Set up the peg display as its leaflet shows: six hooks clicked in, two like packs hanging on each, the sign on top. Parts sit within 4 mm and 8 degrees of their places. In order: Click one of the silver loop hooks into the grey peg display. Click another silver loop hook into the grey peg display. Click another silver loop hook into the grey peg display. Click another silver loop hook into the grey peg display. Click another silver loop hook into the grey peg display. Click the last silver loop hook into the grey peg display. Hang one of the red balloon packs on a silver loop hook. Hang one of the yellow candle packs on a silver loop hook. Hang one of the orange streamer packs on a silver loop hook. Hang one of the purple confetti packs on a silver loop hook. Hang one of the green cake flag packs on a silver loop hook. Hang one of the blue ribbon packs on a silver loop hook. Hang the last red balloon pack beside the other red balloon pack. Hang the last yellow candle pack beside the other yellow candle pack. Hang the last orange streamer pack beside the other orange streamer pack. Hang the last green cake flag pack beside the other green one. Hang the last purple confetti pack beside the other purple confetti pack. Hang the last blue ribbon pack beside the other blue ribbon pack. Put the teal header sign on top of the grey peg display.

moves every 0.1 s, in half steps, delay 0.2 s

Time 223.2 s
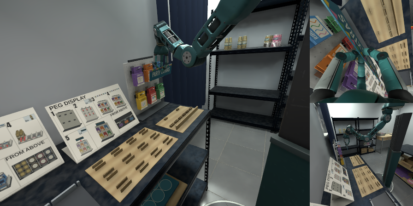C521 R505533486488599510486508401002t500493653i510506653m493504652e542514418

R463406528507500511500
R460408531507500511500
R453420535508500509500
R447436539506500506500
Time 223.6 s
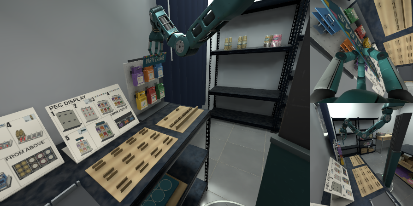C521 R497510493480597515485513402002t500493653i510506653m493504652e534498427

R443460544
R440482548503500503500
R444498543
R455502534
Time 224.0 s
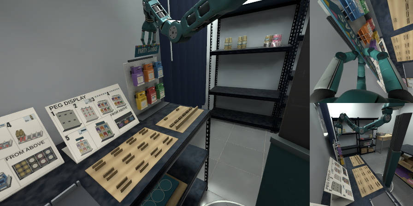C521 R485499502477596518485515402002t500493653i510506653m493504652e529482432

R472502522
R488500511
hold
hold
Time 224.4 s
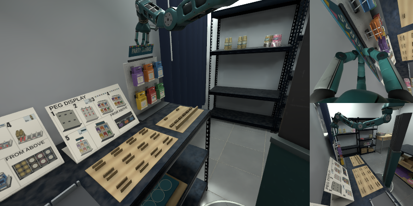C521 R477499508476595519485515402002t500493653i510506653m493504652e526474433

hold
hold
R499506502497500497500
R499512502496500494500
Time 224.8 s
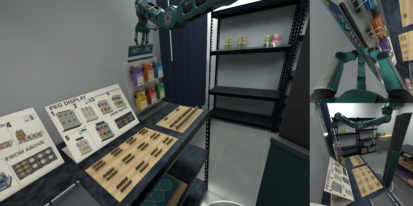C521 R477499508476595519485516402002t500493653i510506653m493504652e526474433

R499514504500500494500
R499514504504500495500
R499514502
R498514499
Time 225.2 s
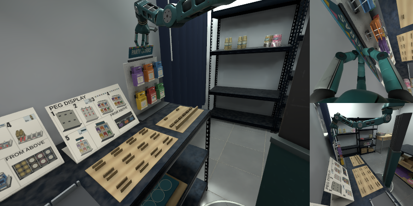C521 R477501508479596518486515402002t500493653i510506653m493504652e525471433

R497508497
R496504494
R497502497
R499502497497500501500
